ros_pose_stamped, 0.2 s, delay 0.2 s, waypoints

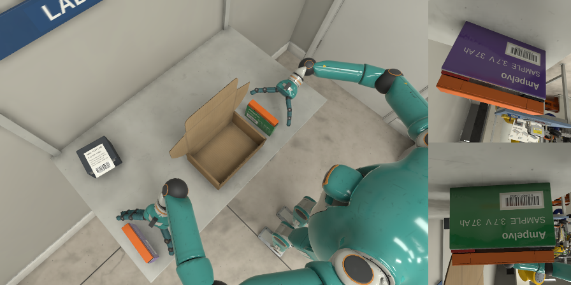R 512 -119 70, 1 91 -42, -100 0 0, 126, tips 0 -102 126, 12 102 129, -12 102 128. L 479 556 105, -2 70 -71, -97 -19 -16, 126, tips 0 102 126, 12 -102 129, -12 -102 129. Base. Camera 319 426 996, 25 -28 -93, -70 -71 3
right_pose: {position: {x: 0.5123, y: -0.1195, z: 0.0703}, orientation: {x: -0.596, y: 0.597, z: 0.378, w: 0.382}}
right_gripper: {position: 0.1261}
right_thumb: {thumb_x: 0.0000, thumb_y: -0.1016, thumb_z: 0.1258}
right_index: {index_x: 0.0115, index_y: 0.1020, index_z: 0.1288}
right_middle: {middle_x: -0.0115, middle_y: 0.1025, middle_z: 0.1285}
left_pose: {position: {x: 0.4789, y: 0.5561, z: 0.1045}, orientation: {x: -0.733, y: 0.565, z: 0.239, w: 0.294}}
left_gripper: {position: 0.1261}
left_thumb: {thumb_x: 0.0000, thumb_y: 0.1023, thumb_z: 0.1259}
left_index: {index_x: 0.0115, index_y: -0.1024, index_z: 0.1289}
left_middle: {middle_x: -0.0115, middle_y: -0.1023, middle_z: 0.1290}
base: {forward: 0.0000, left: 0.0000, turn_left: 0.000}

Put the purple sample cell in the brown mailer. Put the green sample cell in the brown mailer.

right_pose: {position: {x: 0.5125, y: -0.1199, z: 0.0702}, orientation: {x: -0.595, y: 0.595, z: 0.379, w: 0.385}}
right_thumb: {thumb_x: 0.0000, thumb_y: -0.1009, thumb_z: 0.1265}
right_index: {index_x: 0.0115, index_y: 0.1018, index_z: 0.1287}
right_middle: {middle_x: -0.0115, middle_y: 0.1019, middle_z: 0.1289}
left_pose: {position: {x: 0.4782, y: 0.5420, z: 0.0728}, orientation: {x: -0.588, y: 0.611, z: 0.363, w: 0.386}}
left_index: {index_x: 0.0115, index_y: -0.1027, index_z: 0.1287}
left_middle: {middle_x: -0.0115, middle_y: -0.1026, middle_z: 0.1287}
base: {forward: 0.0001, left: 0.0006, turn_left: -0.001}
